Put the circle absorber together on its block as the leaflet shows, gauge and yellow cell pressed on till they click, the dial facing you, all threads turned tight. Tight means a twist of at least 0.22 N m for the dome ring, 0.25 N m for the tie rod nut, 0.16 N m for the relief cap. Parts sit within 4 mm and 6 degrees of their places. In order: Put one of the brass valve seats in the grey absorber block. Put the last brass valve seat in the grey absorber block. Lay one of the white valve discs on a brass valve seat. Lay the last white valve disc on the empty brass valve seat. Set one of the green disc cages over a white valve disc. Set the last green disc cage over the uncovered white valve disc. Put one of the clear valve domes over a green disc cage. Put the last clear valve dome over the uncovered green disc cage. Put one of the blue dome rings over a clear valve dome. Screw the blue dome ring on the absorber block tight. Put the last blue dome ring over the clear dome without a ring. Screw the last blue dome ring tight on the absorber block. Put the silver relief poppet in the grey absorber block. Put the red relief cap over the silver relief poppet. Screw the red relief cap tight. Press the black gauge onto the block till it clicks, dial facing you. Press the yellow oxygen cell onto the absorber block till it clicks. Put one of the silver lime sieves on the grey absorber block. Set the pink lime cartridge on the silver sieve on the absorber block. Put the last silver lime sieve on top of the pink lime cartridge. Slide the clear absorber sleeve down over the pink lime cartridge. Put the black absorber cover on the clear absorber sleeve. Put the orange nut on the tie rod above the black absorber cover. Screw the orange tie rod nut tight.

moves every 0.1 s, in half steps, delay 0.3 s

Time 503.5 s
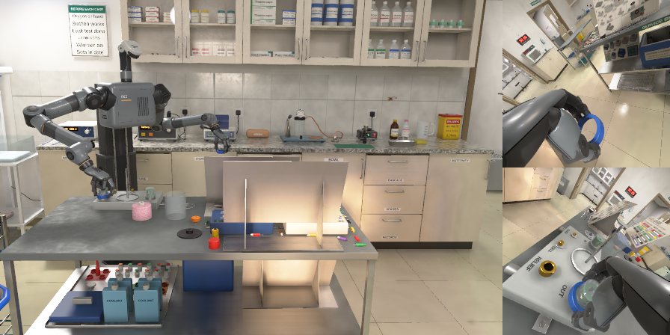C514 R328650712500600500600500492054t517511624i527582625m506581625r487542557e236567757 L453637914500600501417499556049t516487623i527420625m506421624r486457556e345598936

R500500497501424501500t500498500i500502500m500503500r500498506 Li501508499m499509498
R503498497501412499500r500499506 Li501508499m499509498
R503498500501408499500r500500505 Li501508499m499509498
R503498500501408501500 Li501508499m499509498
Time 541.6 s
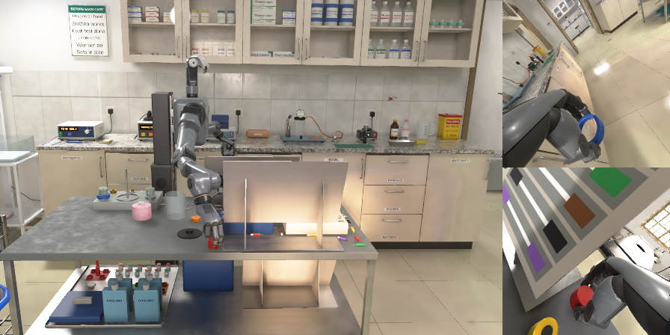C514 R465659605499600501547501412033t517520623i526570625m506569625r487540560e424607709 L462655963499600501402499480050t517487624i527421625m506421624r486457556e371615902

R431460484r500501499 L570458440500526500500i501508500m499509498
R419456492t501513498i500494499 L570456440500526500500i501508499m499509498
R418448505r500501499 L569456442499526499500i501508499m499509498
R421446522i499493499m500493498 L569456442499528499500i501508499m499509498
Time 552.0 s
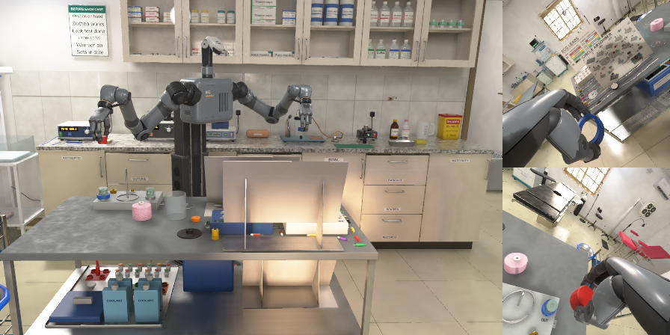C514 R328585722500600501472501404033t517521623i526570625m506569625r486543557e349592814 L573585826501600502495498600049t517487624i527420625m506421624r486457556e534580916

Li501508499m499509498
Lt500483498i501507499m499509498
Li501507500m499509498
Li501507500m499509498 B500500498
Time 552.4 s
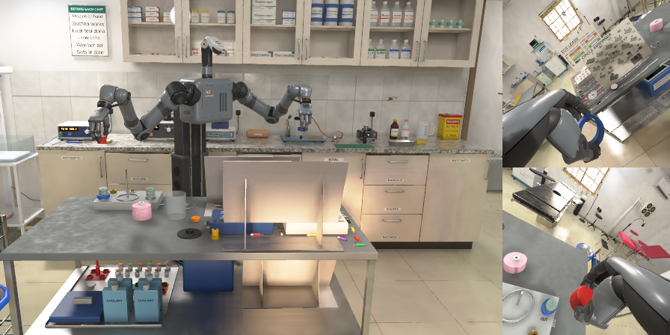C514 R328585722500600501472501404033t517521623i526570625m506569625r486543557e349592815 L573585825501600502495498600049t517487624i527421625m506421624r486457556e534580916

Li501508500m499509498 B500500492
Lt502483498i501508499m499509498 B500500484
Li501508499m499509498 B500500475
R497500500 L499500499i501507499m499509498 B500500468
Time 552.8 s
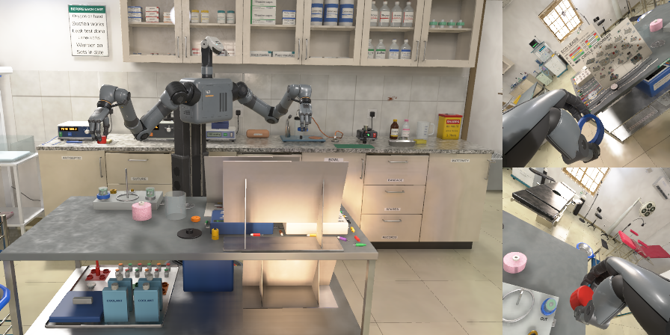C514 R327585722500600501471501404033t517521623i526570625m506569625r486543557e349592815 L572585825501600502495498600049t516487623i527420625m506421624r486457556e534580916

Li501507499m499509498 B500500461
L499498499i501507499m499509498 B500500455
R499500501 Li501508499m499509498 B500500448
L499500499i501508499m499509498 B500500442
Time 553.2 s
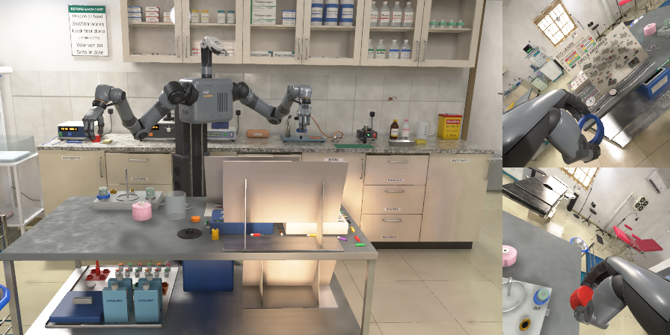C514 R316585731500600501464501407033t517521623i526570625m506569625r486543557e346591820 L569585813501600502504498600049t516487624i527420625m506421624r486457556e538580909

R499500501 Li501507499m499509498 B501500437
Li501507499m499509498 B501500432
Li501507500m499509498 B500500428
Li501508500m499509498 B500500424
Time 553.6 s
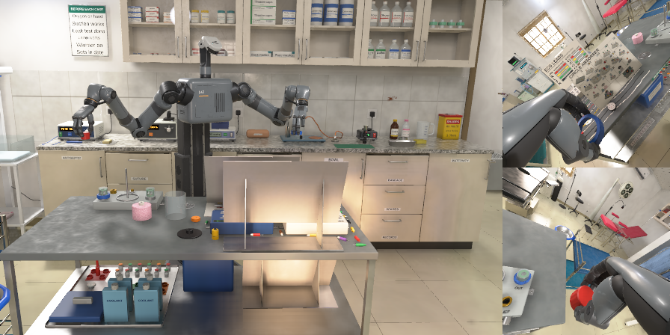C514 R294585755500600501447501415033t517521623i526570625m506569625r486543557e339591838 L557585787501600502522498597049t516487624i527420624m506421624r486457556e545580885

Li501508500m499509498 B501500422
R500500503 L500500500i501508499m499509498 B501500419
Li501508499m499509498 B501500418
Li501508499m499509498 B501500417
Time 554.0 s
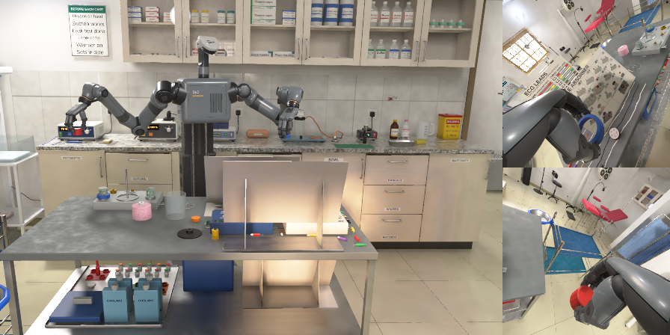C514 R273585788500600501429501430033t517521623i526570625m506569625r486543557e336591859 L537585760502600501544498590049t516487624i527420625m506421624r486457556e547580858

Li501507499m499509498 B500500417
Li501507499m499509498 B500500419
Rt502514497i500494498m500492497 Li501507499m499509498 B501500420
Li501508499m499509498 B501500424
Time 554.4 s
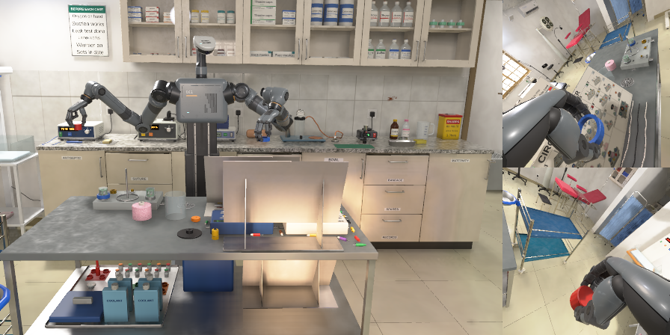C514 R260585829500600501414501450033t517521623i526570625m506569625r486543557e339592881 L508585735502600501565498576049t516487624i527421625m506421624r486457556e543580828

Li501508499m499509498 B501500426
Li501507499m499509498 B500501430
Li501507500m499509498 B500501435
Li501507500m499509498 B501501440
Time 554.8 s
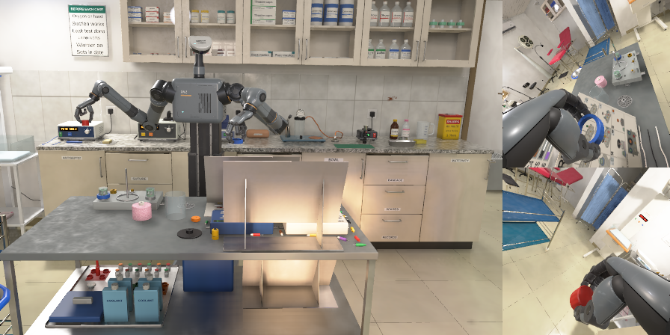C514 R257585869500600500404501471033t517521623i526570624m506569625r486543557e346592902 L476585720502600500581498559049t516487624i527421625m506421624r486457556e532580801

L501498501i501508500m499509498 B501501447
R500498497 Li501508499m499509498 B500501453
Li501508499m499509498 B500501459
L503500500i501508499m499509498 B501501467
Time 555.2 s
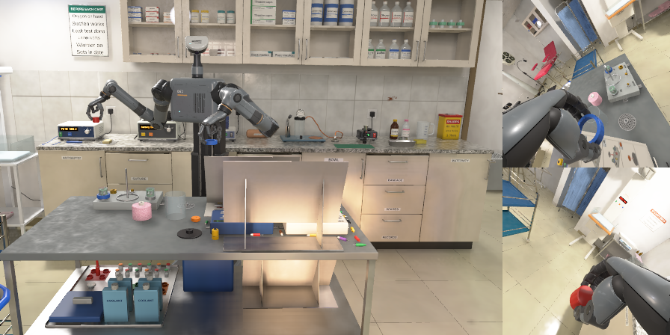C514 R261585901501600500401501490033t517521623i526570624m506569625r486543557e355592916 L449585713502600500591498542050t516487624i527420625m506421624r486457556e519580783

R500500500 Li501507499m499509498 B501501474
R500500497 L503500500i501507499m499509498 B500501481
Li501507499m499509498 B500501489
R500500497 Li501508499m499509498
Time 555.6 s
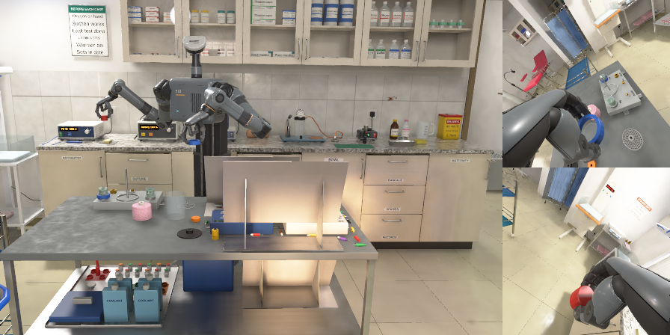C514 R266585919501600500400501500033t517521623i526570624m506569625r486543557e361592924 L433585712502600500595498532049t516487624i527420625m506421624r486457556e510580774

Li501508499m499509498
Li501507500m499509498
Li501507500m499509498
Li501508499m499509498
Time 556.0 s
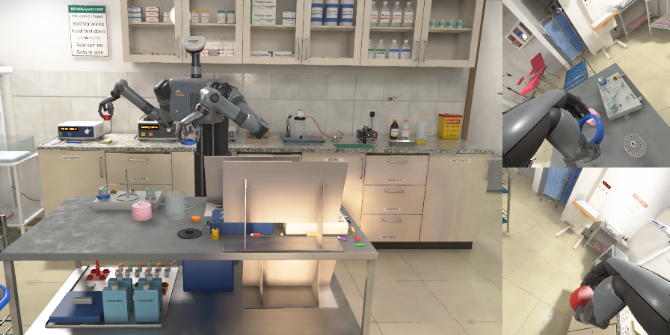C514 R268585921501600500400501503033t517521623i526570624m506569625r486543557e363592925 L431585712502600500595498531049t516487624i527421624m506421624r486457556e508580772

Li501508499m499509498
Rt500514497i500494499 Li501508499m499509498
Li501507499m499509498
Li501507499m499509498
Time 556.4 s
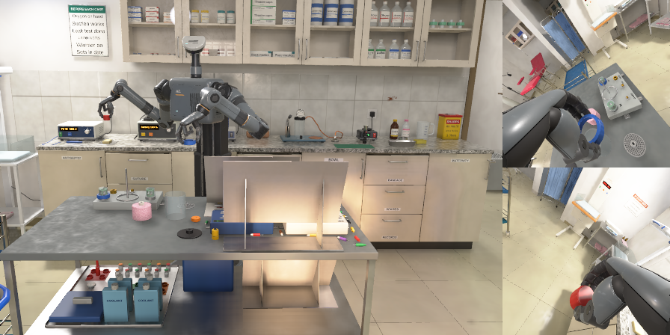C514 R267585921501600500400501502033t517521623i526570624m506569625r486543557e362592925 L431585712502600500595498531049t516487624i527421625m506421624r486457556e508580772

Li501507499m499509498
R500502500 L500502500i501508500m499509498 B500500500
R500510500e500510500 L500510500i501508500m499509498e500510500
R500526500e500526500 L500526500i501508499m499509498e500526500
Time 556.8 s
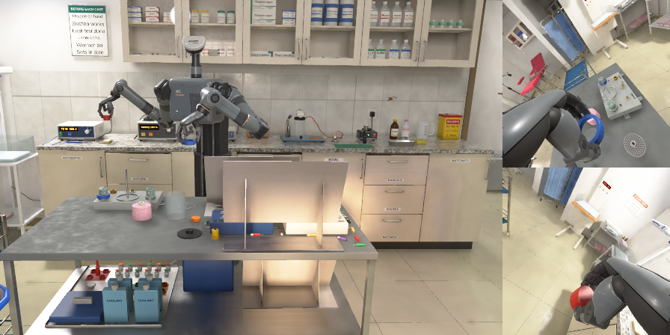C514 R267585921501600500400501502033t517521623i526570625m506569625r486543557e362592925 L431585712502600500595498531049t516487624i527420624m506421624r486457556e508580772

R500540500e501538499 L500540500i501508499m499509498e500538500
R500550500e506544497 L500550500i501507499m499509498e501544504
R500548500e504544499 L500548500i501507499m499509498e501542504
R500540500e500540500 L500540500i501507499m499509498e500540500
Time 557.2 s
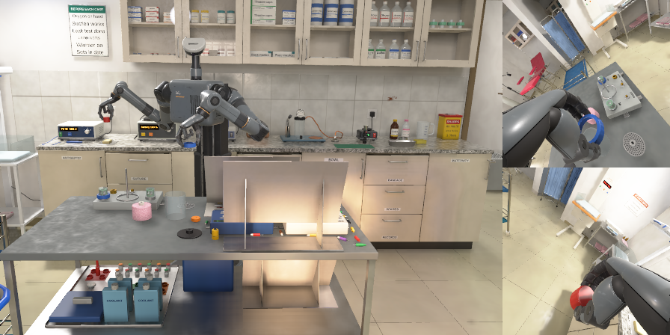C514 R267591921501600500400501502033t517521623i526570625m506569625r486543557e363597925 L431591712502600500595498531049t516487624i527421625m506421624r486457556e508585773

R500538500e500540500 L500538500i501508499m499509498e500540500
R500540500e500540500 L500540500i501508500m499509498e500540500
R500538500e499540501 L500538500i501507500m499509498e500540500
R500538500e499540501 L500538500i501508499m499509498e500540500
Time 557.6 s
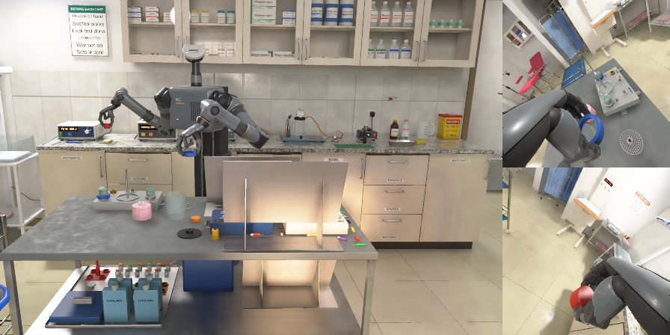C514 R267601921501600500400501502033t517521623i526570625m506569625r486543557e363606924 L431601712502600500595498531049t516487624i527420624m506421624r486457556e509594773

R500532500e496538501 L500534500i501508499m499509498e500538497
R500522500e493532504 L500522500i501508499m499509498e499532496
Li501507499m499509498
Li501507499m499509498
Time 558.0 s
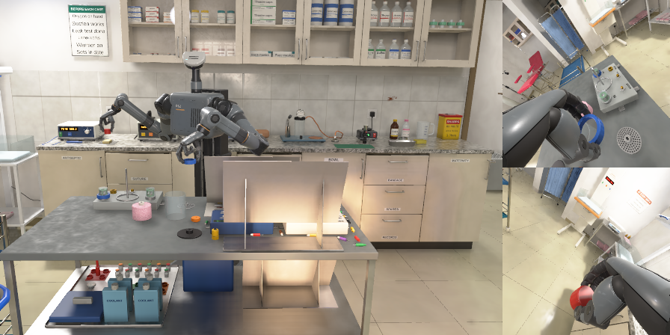C514 R267609921501600500400501502033t517521623i526570625m506569625r486543557e363615924 L431609712502600500595498531049t516487624i527421625m506421624r486457556e509603773

Li501507499m499509498
Li501508500m499509498
Li501508500m499509498
L490506501500494500500i501508499m499509498
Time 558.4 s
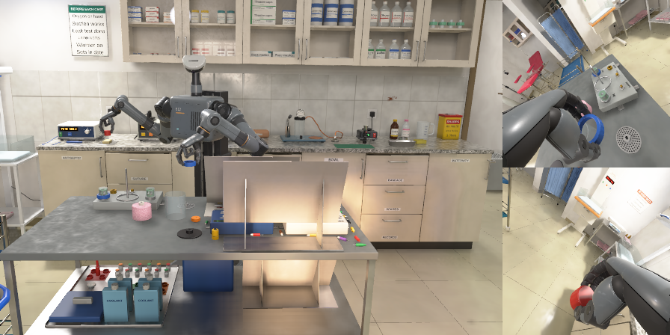C514 R267610921501600500400500502033t517521623i526570625m506569625r486543557e362617925 L431610712502600499595498531049t516487624i527420624m506421624r486457556e508605772

L467518501500482500500i501508499m499509498
L445530504500470500500i501507499m499509498
L428536503500460500500i501507499m499509498
L419538503499456499500i501507499m499509498
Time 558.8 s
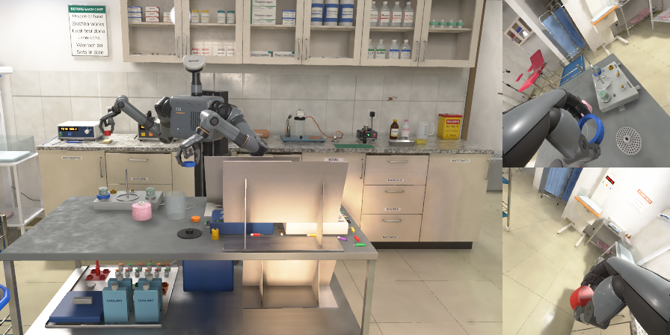C514 R267610921501600500400500502033t517521623i526570625m506569625r486543557e362617925 L429611712502600500594498534049t516487624i527421625m506421624r486457556e508605772

L418538502497456500500i501508499m499509498
L417540503499456501500i501508500m499509498
L418540505499456501500i501507500m499509498
L418540505497454500500i501508499m499509498
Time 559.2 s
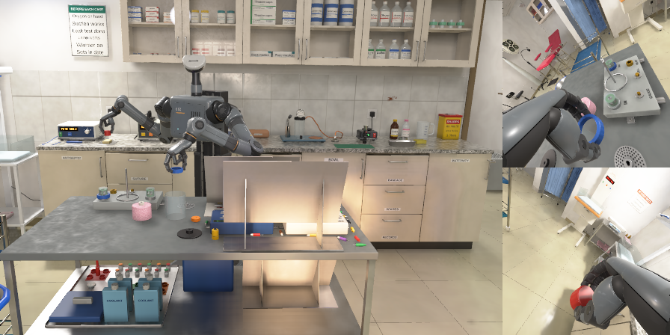C514 R267610921501600500400501502033t517521623i526570625m506569625r486543557e362617925 L411620712503600500577498564049t516487624i527420624m506421624r486457556e499610769

L419542503499454499500i501508499m499509498
L425542503499454499500i501508499m499509498
L439540503497458500500i501507499m499509498
L460530502499468501500i501507499m499509498
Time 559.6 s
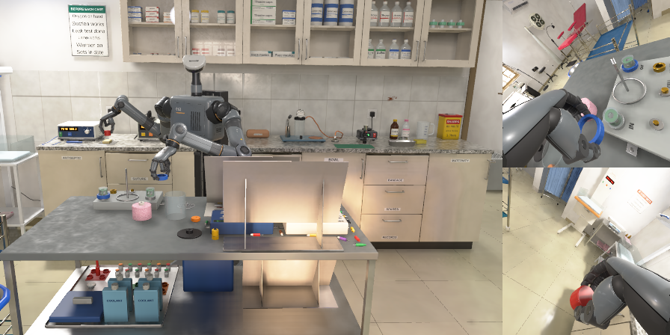C514 R267610921500600500400500502033t517521623i526570625m506569625r486543557e362617925 L396628712502600500554499584049t516487624i527421625m506421624r486457556e487614767

L482514501499484501500i501507499m499509498
Li501508500m499509498
Li501508500m499509498
L503500500500500500500i501508499m499509498
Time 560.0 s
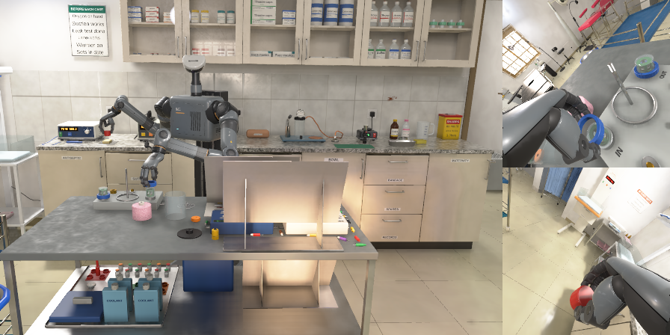C514 R267610921501600500400501502033t517521623i526570625m506569625r486543557e362617925 L384636712502600500529500596049t516487624i527420624m506421624r486457556e471618767

R500500500 L500504500i501508499m499509498
L501512499i501507499m499509498
L501518499i501507499m499509498
L501520499i501507499m499509498
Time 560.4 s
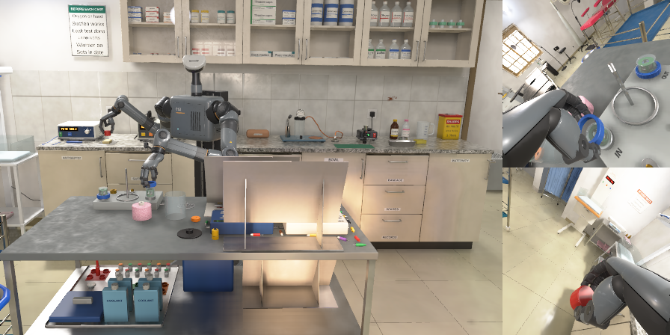C514 R267610921501600500400501502033t517521623i526570625m506569625r486543557e362617925 L385636712502600499528500596049t516487624i527421625m506421624r486457556e471618767

L500516500i501508499m499509498
L501508501i501508500m499509498
Li501507500m499509498
Li501508499m499509498
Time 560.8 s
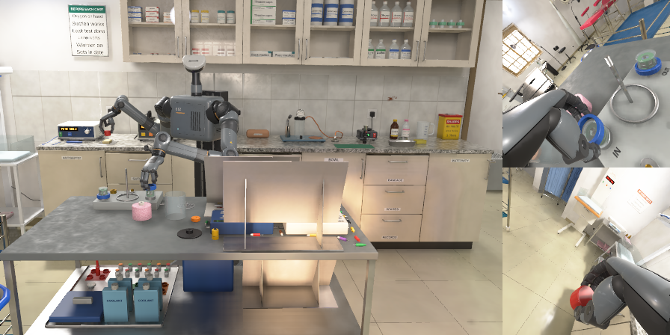C514 R267610921501600500400501502033t517521623i526570625m506569625r486543557e362617925 L385640712502600499529500596049t516487624i527420624m506421624r486457556e471619768

Li501508499m499509498
L501506499i501508499m499509498
L500522500t502483498i501507499m499509498
L500534500i501507499m499509498
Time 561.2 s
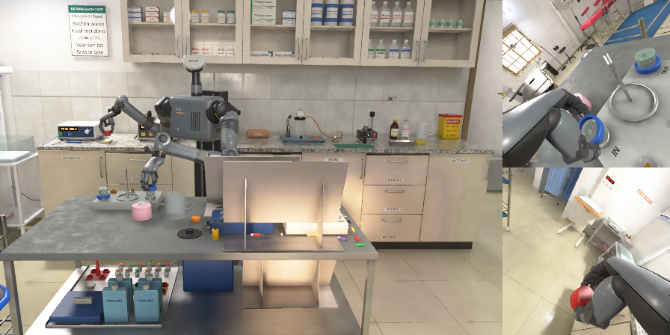C514 R267610921501600500400501502033t517521623i526570625m506569625r486543557e362617925 L385640712502600499529500596049t516487624i527421625m506421624r486457556e472619768

L500532500i501507499m499509498
L500526500i501508500m499508498
L500520500i501508500m499508498
L500514500i501508499m499509498
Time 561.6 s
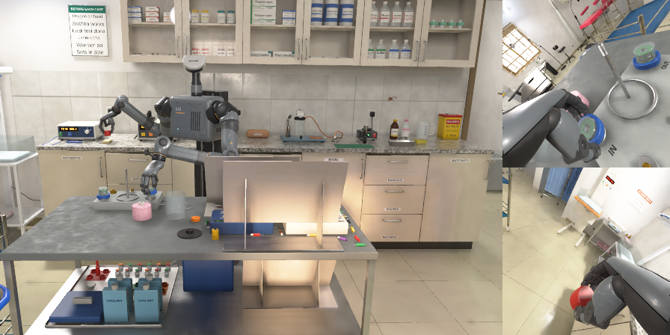C514 R267610921501600500400501502033t517521623i526570625m506569625r486543557e362617925 L385646712502600499529500596050t517487624i527420624m506421624r486457556e472620770

Li501508499m499509498
Li501507499m499508498
Li501508499m499508498
Lt501483498i501508499m499508498
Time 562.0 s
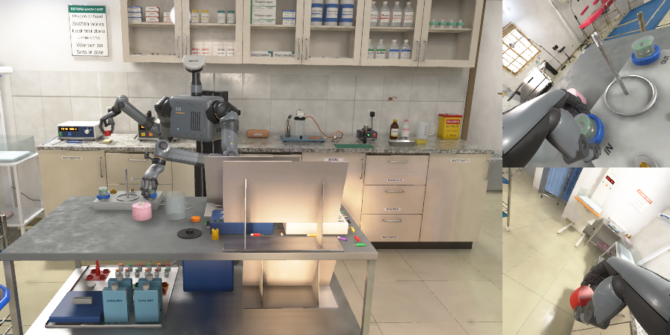C514 R267610921501600500400501502033t517521623i526570625m506569625r486543557e362617925 L385649712502600499529500596049t517487624i527420625m506422624r486457556e472621770

L501506499499514499500i501508499m499508498
L501506499500552500500i501508499m499508498
L500506500501584499500i501507500m499508499
L503506500501596499500i501507500m499508499
L503506500500598500500i501508500m499508499
L501508499501598501500i501508499m499509498
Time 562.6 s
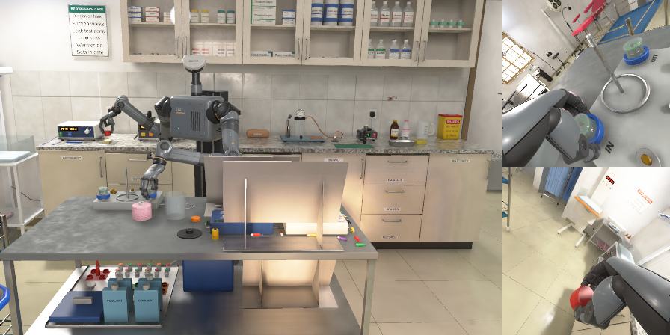C514 R267611921501600500400501502033t517521623i526570625m506569625r486543557e362617925 L385649712503600499552500585049t517487624i527420624m506421624r486457556e479618768

L501508499503598500500t500484498i501508499m499509498
L501508499503598500500i501508499m499509498
L501506499503598500500i501508499m499509498
L503506500501598499500i501508499m499508498
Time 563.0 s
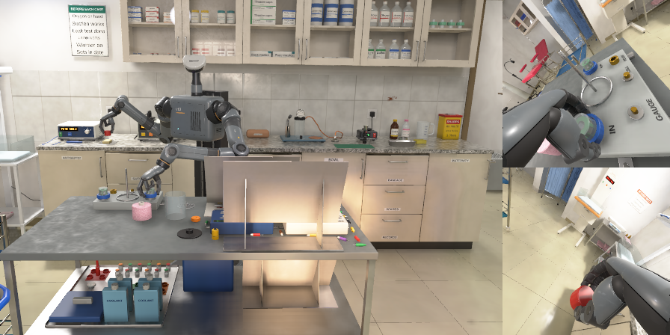C514 R268610921500600500400500502033t517521623i526570625m506569625r486543557e362617925 L385649712503600498596498528049t517487624i527420625m506421624r486457556e484607760

L501506499500598500500i501508499m499509498
L501506499501598499500i501508500m499509499
L501506499501598499500i501508500m499509499
L501506499501598499500i501508500m499509498
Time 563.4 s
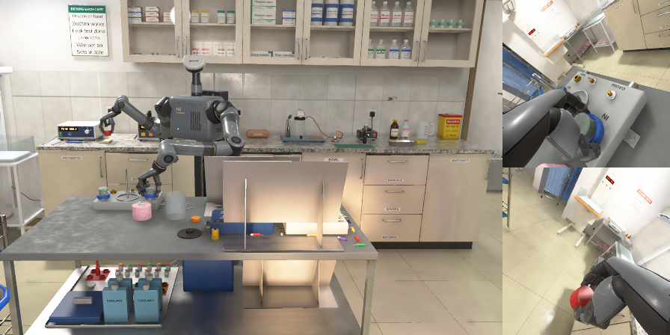C514 R267610921501600500400500502033t517521623i526570625m506569625r486543557e362617925 L385649712502600497590497456049t517487624i527420624m506421624r486457556e472599752

L501506499501598499500i501508499m499509498
L501506499501598499500i501508499m499509498
L503504500499582499500i501508499m499509498
L503504500499544499500t501484498i501508499m499509498
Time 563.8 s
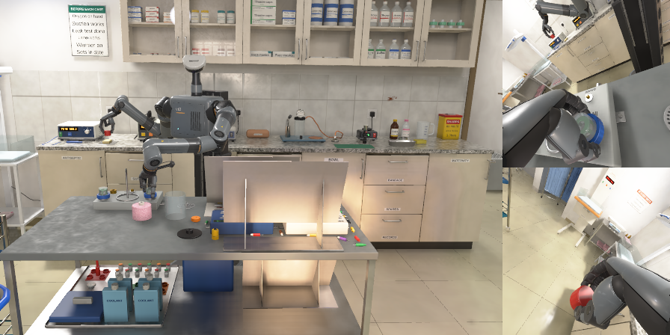C514 R267610921500600500400500502033t517521623i526570625m506569625r486543557e362617925 L385649712500600498537498407049t516486624i527420625m506421624r486457556e448590750

Li501508499m499509498
Li501508499m499509498
L501504499i501508500m499509498
Li501507500m499509498
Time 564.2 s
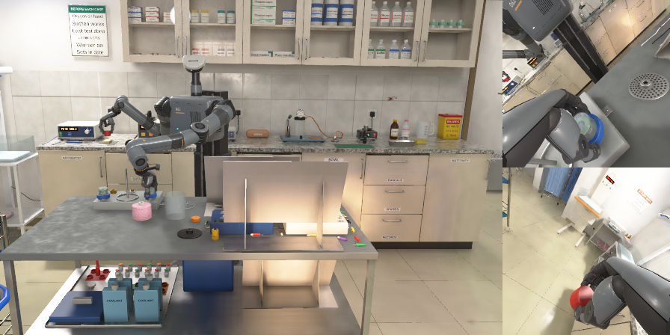C514 R267611921501600500400501502033t517521623i526570625m506569625r486543557e362617925 L385648712499600498491498400049t516487624i527420624m506421624r486457556e435584753

Li501508500m499509498
Lt501490499i501505500m499505499
L501504499500498500500t500498500i500501500m500501500
L501504499500494500500t500501500i500499500m500499500
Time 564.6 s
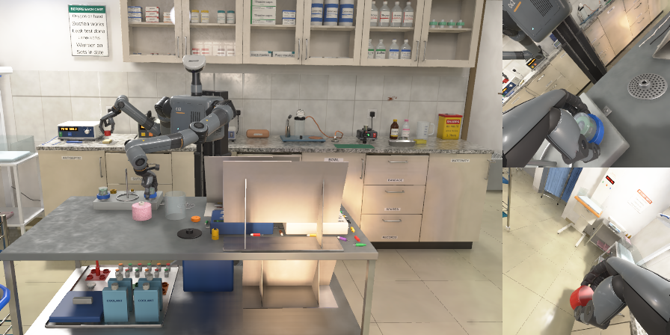C514 R267610921501600500400501502033t517521623i526570625m506569625r486543557e362617925 L385648712500600498491498400049t516487623i527420625m506421624r486457556e434584754

L501504499500494500500t500501500i500498500m500499500
L501504499500494500500t500502500i500498500m500498500
L501502499500494500500t500502500i500497500m500498500
L500500500501480499500t501505500i500496500m500495500r500501503
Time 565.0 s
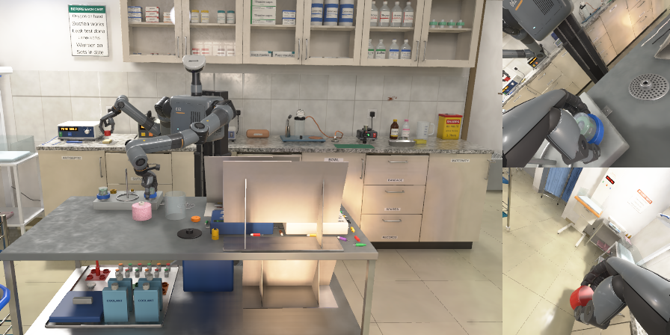C514 R267610921501600500400501502033t517521623i526570625m506569625r486543557e362617925 L385649712500600498494498400053t516489623i527419625m506419624r486457556e435585753

L500496500501446499500t501504500m500495500r500502506
L501496499500420500500t501502500m500497500r500503507e602536479
L506498497500410500500r500501506
L504498499501408501500r500500504
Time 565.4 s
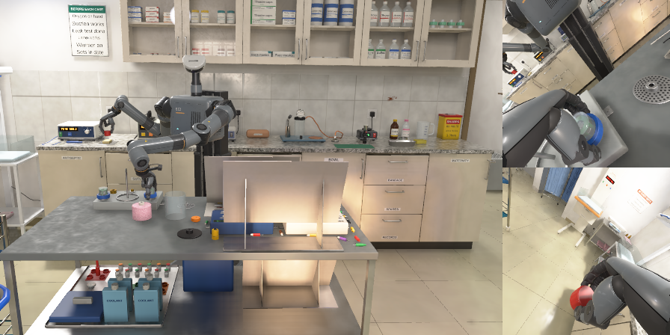C514 R267611921501600500400501502033t517521623i526570625m506569625r486543557e362617925 L385649712501600499516498401061t516492623i527415625m506415624r487458559e442588751

L501498501501408501500r500500503
L500498503499408501500
L500500503499408501500
L500500503500408503500
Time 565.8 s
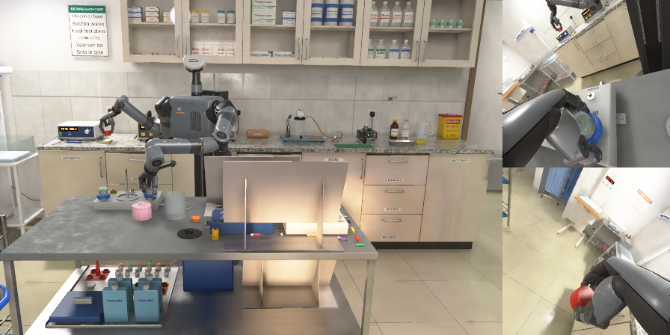C514 R268610921501600500400501502033t517521623i526570625m506569625r486543557e362616925 L386649711502600499575498434062t517493623i527414625m506414624r487460566e465597751

L501500501499408501500
L500500500499408501500
L497500503499408501500
L497500503499408501500t500495500i500504500m500504500
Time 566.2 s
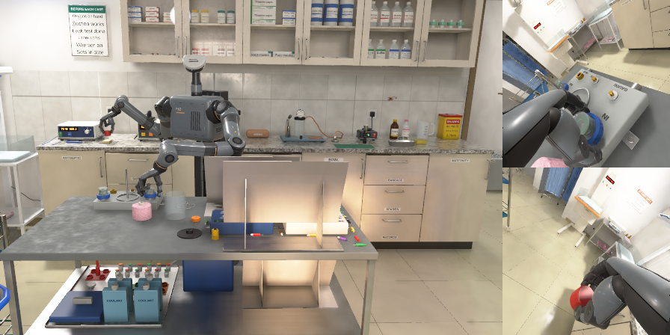C514 R267610921501600500400501502033t517521623i526570625m506569625r486543557e362616925 L386649712503600499599497489062t517493623i527414625m506414624r487460566e479602755

L497500503499408501500t500494500i500505500m500505500
L499500501499408501500m500505500
L499500501497408500500t500495500i500499500m500505500
L499500501499424499500t500496500m500499500
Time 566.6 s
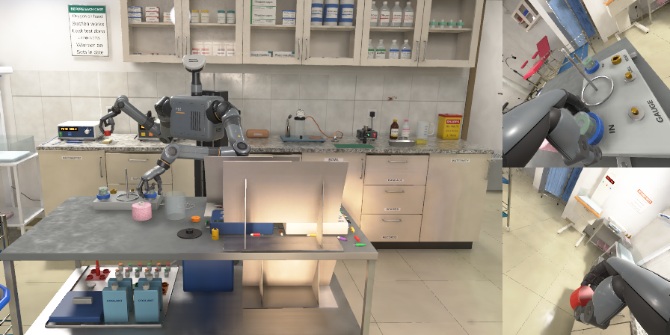C514 R267610921501600500400501502033t517521623i526570625m506569625r486543557e362616925 L385649712502600500578499563056t517489623i527417625m506417624r487460566e485612764

L500500500499462499500t501500500i500501500m500500501
L500500500499494499500t501494500i500505500m500503500r500500499
L500500500499504499500t501488499i499508500m500507499r500500497
L500500500499522499500t501484498i499508499m500508498
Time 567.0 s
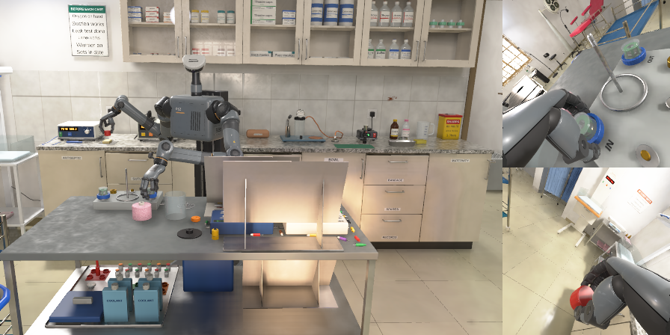C514 R267610921501600500400501502033t517521623i526570625m506569625r486543557e363616925 L385649712501600499537500593053t516487624i527416625m506418625r487460566e477618769

L499500499500560500500r500500497
L500500500500590500500t501484498i499509499m500508499r500500497
L501500499500600500500r500500497
L501500499501602501500r500500497
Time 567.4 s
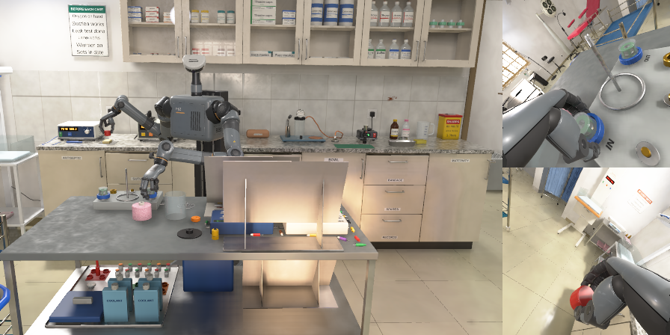C514 R267610921501600500400501502033t517521623i526570625m506569625r486543557e362616925 L385649712502600499557500582049t516486624i527419625m506420624r487460563e481616767

L501500499501602501500m500508498r500500497
L501502499503602500500
L501502499503602500500
L500500500501602501500r500499498
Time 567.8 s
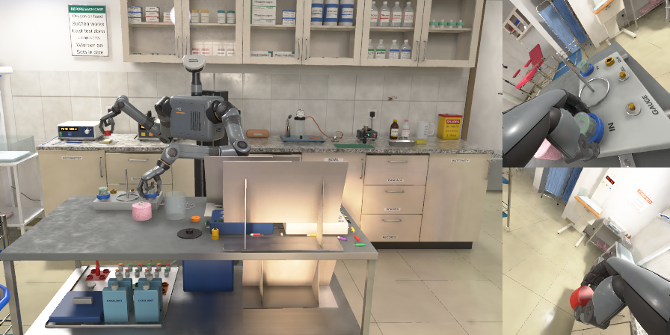C514 R267610921501600500400501502033t517521623i526570625m506569625r486543557e363616925 L385649712502600498598498520049t516485624i527419625m506420625r487460560e486604759

L500500500500602500500
L500500500501604499500
L500500500501602499500r500498499
L501500501501602499500
